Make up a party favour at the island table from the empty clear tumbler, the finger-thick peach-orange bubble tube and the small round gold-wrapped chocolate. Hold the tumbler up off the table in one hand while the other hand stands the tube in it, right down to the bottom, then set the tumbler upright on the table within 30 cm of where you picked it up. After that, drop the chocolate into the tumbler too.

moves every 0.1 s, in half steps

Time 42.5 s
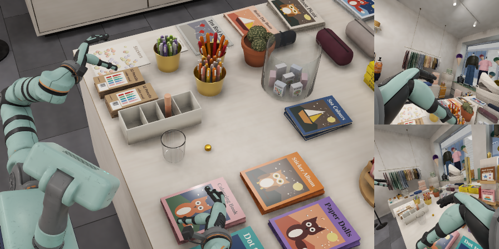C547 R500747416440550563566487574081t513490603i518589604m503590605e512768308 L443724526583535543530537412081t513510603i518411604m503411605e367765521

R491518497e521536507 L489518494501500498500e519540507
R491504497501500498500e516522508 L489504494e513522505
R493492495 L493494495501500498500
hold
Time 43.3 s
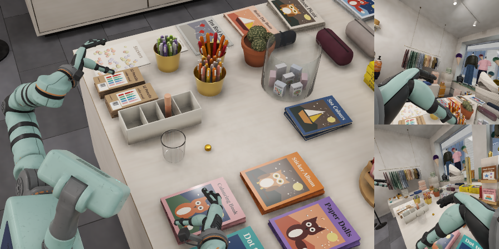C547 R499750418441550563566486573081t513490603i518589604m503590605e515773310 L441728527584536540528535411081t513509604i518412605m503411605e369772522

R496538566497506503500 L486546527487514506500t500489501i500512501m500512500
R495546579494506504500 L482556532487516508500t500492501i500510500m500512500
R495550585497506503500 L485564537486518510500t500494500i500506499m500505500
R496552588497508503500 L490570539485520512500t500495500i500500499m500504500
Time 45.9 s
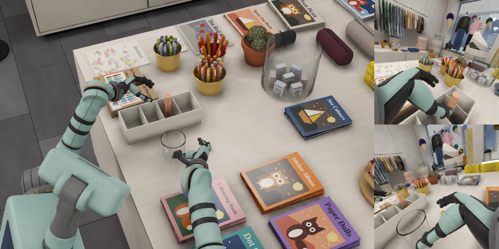C547 R497803506447551568579500562081t513490603i518589604m503590605e506792388 L465793561585553500500501400059t513496605i518425605m503425605e391828508

R498494495
hold
hold
R484510515 L518508498t500498500i500502500m500502500
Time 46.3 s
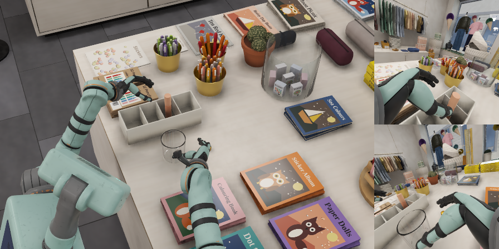C547 R497802506447551568579500562081t513490603i518589604m503590605e506792388 L465793561585553500500501400059t513496605i518425605m503425605e391828508

R469522534 L535522498497500501500t500493500i500508500m500508500
R465528539500502500500 L540526500t500496500i500503500m500504500
R465528539 L540524500t500491500i500505500m500503500
R469524534 L536518496t500499500i500502500m500502500
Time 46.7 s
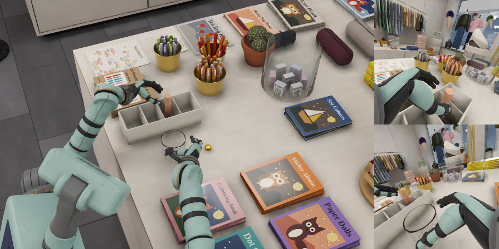C547 R490809514447551568579500562081t513490603i518589604m503590605e499794396 L474799561584554499500499400049t513491605i518430605m504430605e396830507

R474518527 L529514496t500496500i500505500m500505500
R478514520 L522510497t500499500i500502500m500503500
R485510514e478494520 L516508497t501486498i500509499m500504499
R492502506 L510504497t500499500i500502500m500502500
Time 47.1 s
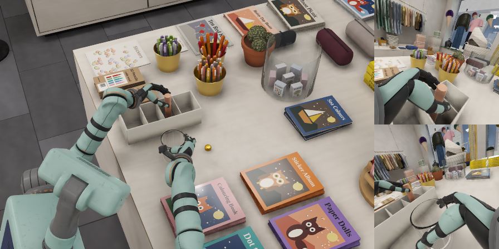C547 R486813520447550568579500561081t513490603i518590604m503590605e493794401 L479802561584554499499499400039t513486605i518435605m504434605e399831506

Lt500495500i500504500m500503500
Lt499504500i500498500m500501500
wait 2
Lt500501500m500499500
hold
Ri500499500
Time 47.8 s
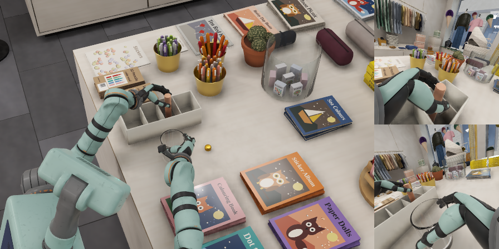C547 R485813520447551568579500561081t513490603i518590604m503590605e493793402 L480803561584554499500500400037t513486604i518436605m504436605e399831505

R495496496
hold
R498496495
hold
Rt500504501i500491501m500495500 Lt500495500i500504500m500504500
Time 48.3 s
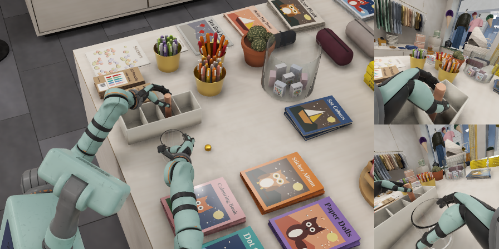C547 R485813520447551568579500561081t513490603i518588604m503590605e493794402 L480803561584554499500500400037t513486604i518436605m504436605e399831505

hold
Rt500504501i500496501m500495500 Li500504500m500504500
Rt500503501m500495500 Lt500496500i500504500m500504500
Rt500502500m500495500 Li500504500m500504500
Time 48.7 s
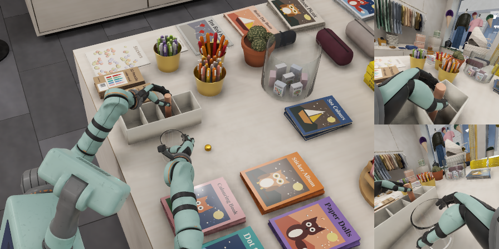C547 R485813520447551568579500561078t513493604i518584605m503583605e493794402 L480803561584554499500500400027t513480604i518441605m504441605e399831505

Rm500495500 Lt500497500i500504500m500504500
Rt500501500i500499500m500499500 Lt500496500i500504500m500504500
Rt500508502i500493501m500498500 Li500504500m500504500
Rt500516503i500488502m500495500 Lt500496500i500504500m500504500
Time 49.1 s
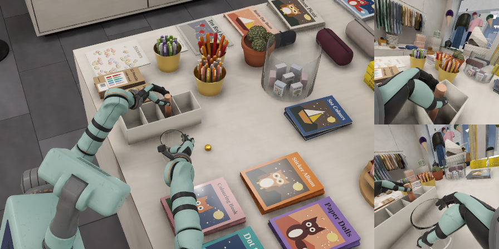C547 R485813520447551568579500561076t513494604i518583605m503581605e493794402 L480803561584554499500500400020t513478604i518445605m504444605e399831505

Rt500523503i500485502m500493500 Lt500501500i500504500m500499500
Rm500492500 Li500502500
Rt501522501i500485501m500492500 Lt500492498i500503499m500503499
Lt501483495i500507497m500506498
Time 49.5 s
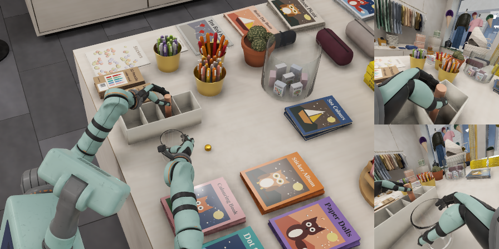C547 R485813520447551568579500561072t513497605i518582605m503581605e493794401 L480803561584554499500500400018t513477604i518447605m504445605e399831505

Lt502478493i499511496m500508498
R497490497 L499484497
R498482495 L497466497i499511496
R500474489e511476498 L498444495t502483494i500511496m500508497
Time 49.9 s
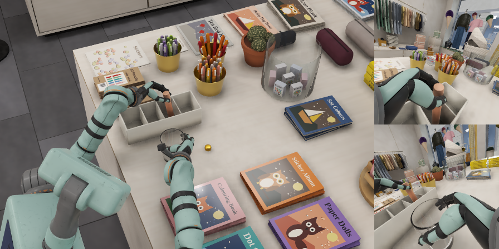C547 R485811520447551568579500561071t512497605i518581605m503581605e493793402 L479798561584554499500499400015t513474604i517448605m503445605e400830507

R499468485e520472492 L499424491t501483494
R501462475500498500500 L500410487500504500500t501486496i500509497m501507497
R500464464 L499402485500506500500t500488496i500508497
R502466454500496500500 L500400477500508500500t500486495i499509497e523438538
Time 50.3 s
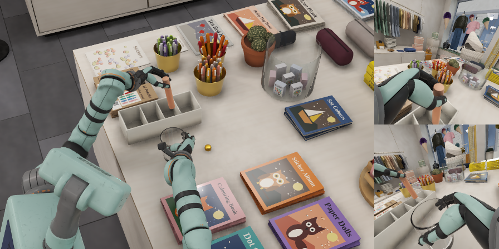C547 R486805515447551568579500562071t512497605i518581605m503581605e499788398 L480779558584554497497499400015t513475604i518448605m504446605e403819516

R500472447 L501404462500512500500t501483494i499510496m500507497
R500478445500496500500 L502416446501518498500t501482494i499511496m500508497
R502484448500496500500 L505436427501524498500
R502490454500496500500 L506456413502530501500e502472513
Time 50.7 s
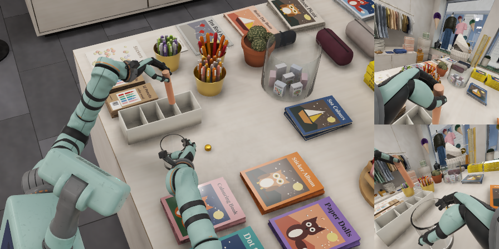C547 R486801504445551567577500563071t512497605i518581605m503581605e507788388 L481763545583553485482500402015t513475604i517449604m503446605e405806522

R502492458500496500500t503520502i499486502m500492500 L506474405500534500500e502486505
R502492465500496500500 L508486401500534500500e502496501
R500492470 L508492399500536500500e504500499
R498494476 L508496399498536499500e509504499
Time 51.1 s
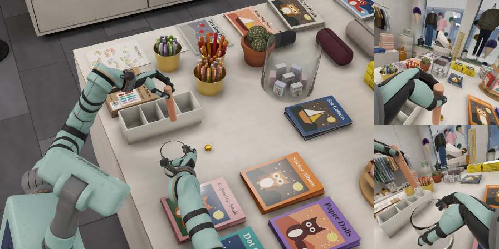C547 R487801497444551566576500565072t513496605i517581606m503580605e511788382 L483761523577554465458500409015t513475604i517449604m503446605e405804523

L510498402498534499500e513504498
L509500410500532500500e516504497
R499496497500498500500 L507500420501530498500e518506498
L505500432499526497500e518508496
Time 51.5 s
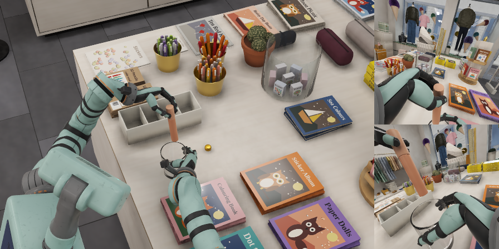C547 R487801496444551565576500565072t513496605i517581606m503580605e512788381 L485762504567553449439501421015t513475604i517449604m503446605e407803523

R499496497 L505502444498520499500e517508495
L503500461500514500500e515506495
L498498480t499485495i500508497m500507497
Lt499488497i500506498m500506498
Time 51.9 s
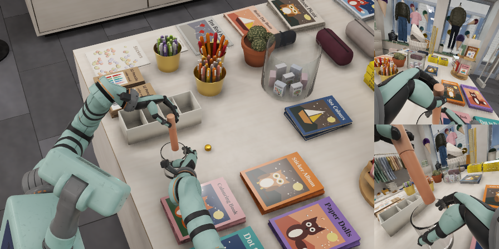C547 R487801496444551565576500566072t513496605i517581606m503580605e512788381 L485763498563553444433501426015t513475604i517449604m503446605e409803523

hold
hold
L502500494505500504500
L503506491512500508500
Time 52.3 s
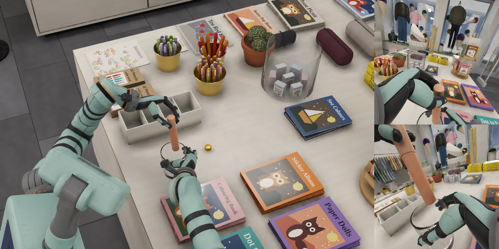C547 R487801496443551565576500566072t513496605i517581606m503580605e512788381 L486763497562556445433501426016t513475604i517449604m503446605e409803523

L503522491516500510500
L503542492514500507500e501524490
L503556492509500505500e503552480
L505560493e502566471
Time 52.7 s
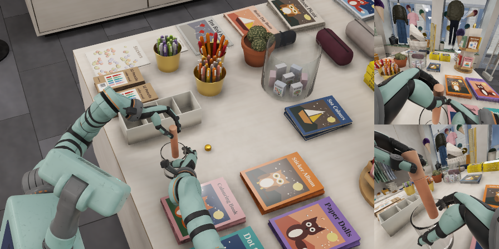C547 R487801496443551565576500566072t513496605i517581606m503580605e512788381 L487774496559564450433504426016t513475604i517449604m503446605e408807522

L503556492t500486496m501506498e499566466
L503548492t500484495i500508498m501507498
L503538492t500483494i500509497m501508497
Rt501521502i500487501 L503532492t500482494i500510497
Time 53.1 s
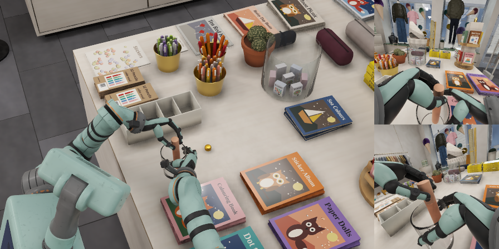C547 R487801496444551565576500566072t513496605i517581606m503580605e512788381 L488785495559563450433504426015t512475604i518449605m503445605e407819516

L502524494t501481493i499511496m500510496
L501516496
L499506496
hold
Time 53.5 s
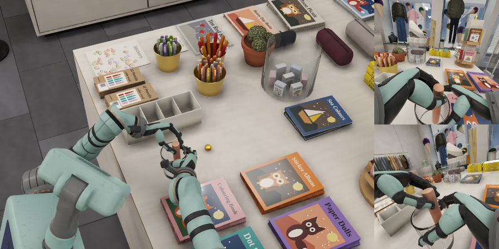C547 R487801496443551565576500566072t511496605i517581605m503580605e512788381 L488789495559564450433504426014t513474604i518449605m503446605e406823513

hold
Lt500486495i500508497m501507497
Lt500495499i500503499m500503499
L499496497500498500500t500501500i500499500m500499500
Lt500501500i500498500e508506494
L496496499500498500500t500501500i500498500m500498500
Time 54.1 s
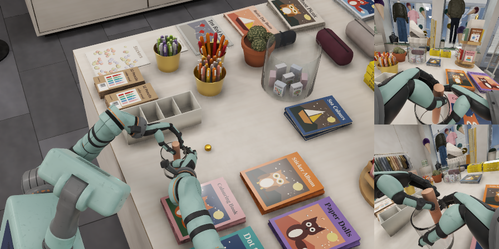C547 R487801496443551565576500566072t511496605i517581605m503580605e512788381 L488789495559564450433504426018t513476604i518448605m503444605e406823512

Rt504521502 L494492500t500502500i500498500m500498500
L490480505t500506500i500494500m500494500
R497498497 L483464513500498500500t500511500i500488501m500489500
R497510497 L481450525497492503500t500511500i500488500
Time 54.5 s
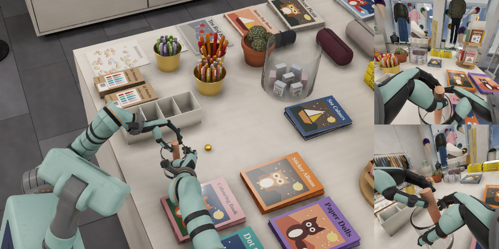C547 R487801496443551565576500566072t513496605i517581605m503580605e512788381 L486785497560564451434503425029t513482604i518442605m503439605e405819515

R499524497 L482444532494486506500i500491500e492436540
R499532496 L502462524490478509500m501498500e501440532
R499532496 L522488514488472511500e506448524
R499526496 L536508506485468512500e513456517
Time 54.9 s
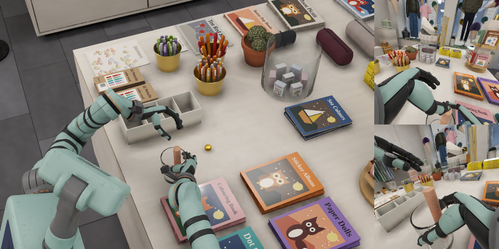C547 R487808496443551565575500566072t513496605i517581605m503580605e511793380 L487778503563564456447493416044t512489604i518433605m503433605e404805523

R499522496 L543524505486466510500e524468511
R499516497 L552536514490468509500e534488501
R499512497 L558546529495474509500e539512493
Rt501521501 L551550552505486504500
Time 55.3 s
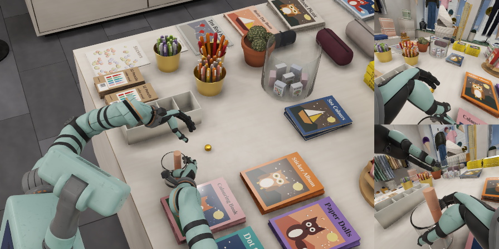C547 R487813496443551565576500566072t513496605i517581605m503580605e510796380 L499786508567566465469483407044t512489604i518433605m504433605e410801524

L538552571515500499500
L525558579520510497500
L513564577520514497500
R497496497 L503570565518512498500
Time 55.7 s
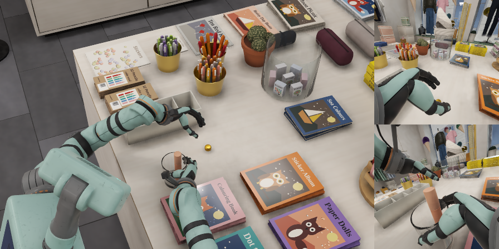C547 R487813496444551565576500565071t512497605i517581605m503580605e510796380 L505800525565570470464494407044t512489604i518433605m504433605e409814518

L493572550513508498500
L488564534507504498500
L489552519
L493528508503500499500
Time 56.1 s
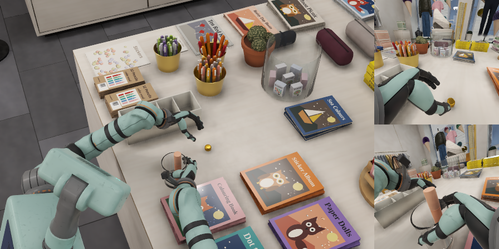C547 R487813496444551565576500566071t512497605i517581605m503580605e510796380 L503814533564571471459499409044t512489604i518433605m504433605e402822513

hold
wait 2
Li499498500
Lt500505501i499493501m500508498
Lt500513501i497486501m500524482
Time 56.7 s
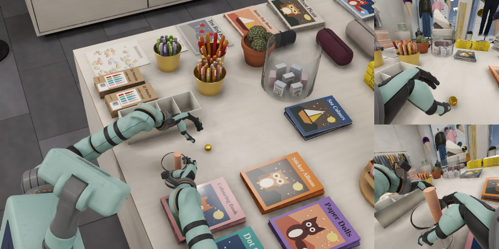C547 R487813496444551565576500566071t512497605i517581605m503580605e510796380 L503816534564571472459500409045t512490605i517430605m504434605e402823513

Lt500518500i496484500m501530466
Lt500516498i496485498m502520466
Lm501509477
Lm500501489
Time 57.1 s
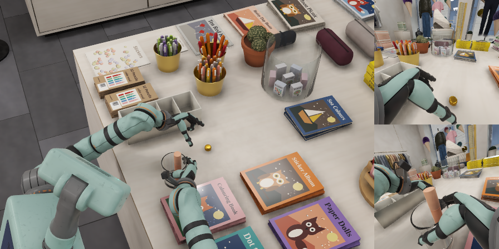C547 R487813496444551565576500566071t512497605i517581605m503580605e510796380 L503816534564571472460500409058t512508604i513413604m505463569e402823513

Lm500501493
hold
hold
hold
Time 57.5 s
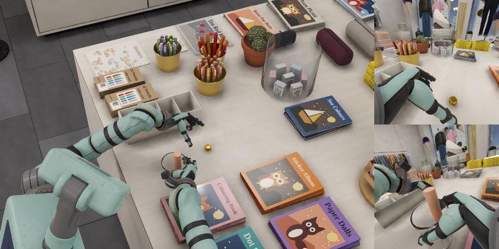C547 R487813496444551565576500566071t512497605i517581605m503580605e510796380 L503816534564571472459500409060t512510603i513412604m505463562e402823513

Rt500513502i500491501m500495500 L506506494t501493501i500504501
Rt500503500i500498500m500499500 L516516491t501489498i500509498
Rt500499500i500501500m500501500 L520520490t500486492i500512492
Rt501499500i500502500m500502500 L521522488t500487487i500510489
